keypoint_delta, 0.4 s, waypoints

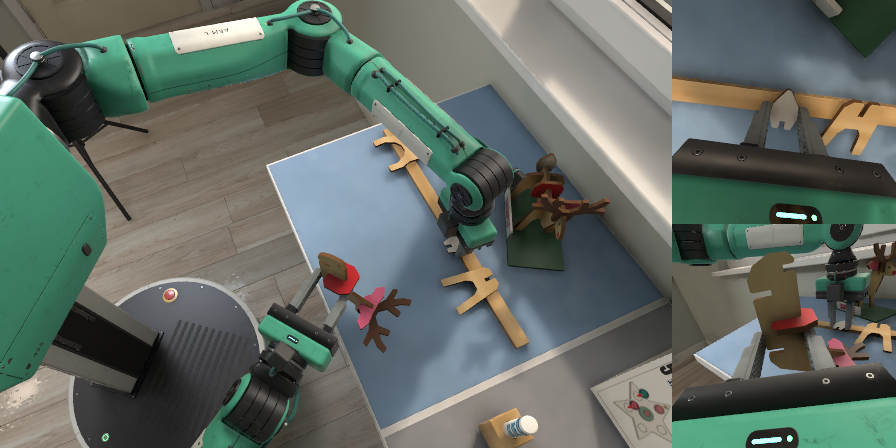R -44 670 256, 50 1 86, 86 -1 -50, 45. L 183 775 375, 1 100 0, 35 -1 -94, 31. Base. Camera 798, -5 88 48, 100 6 0

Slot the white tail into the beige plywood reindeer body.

R500500500508500495492500504 L498484497489499528510499472 B500500500
